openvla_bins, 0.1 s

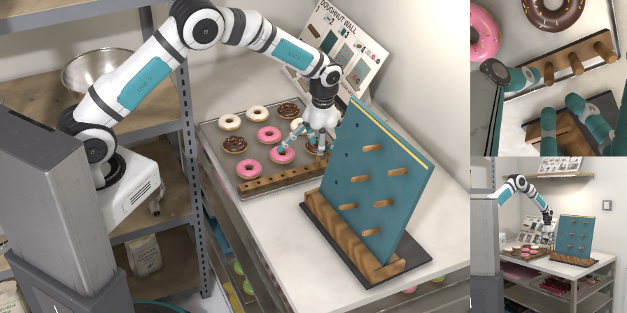R 242 -33 1616, 3 75 66, 55 53 -64, 38, tips 0 -27 147, 113 -37 129, 16 21 147, -16 22 146, -113 -37 129. Base. Camera 1146, -3 -75 -66

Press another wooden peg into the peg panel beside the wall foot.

128 132 132 129 128 128 49 128 130 128 128 128 128 126 126 128 129 127 128 128 128 128 128 128 128
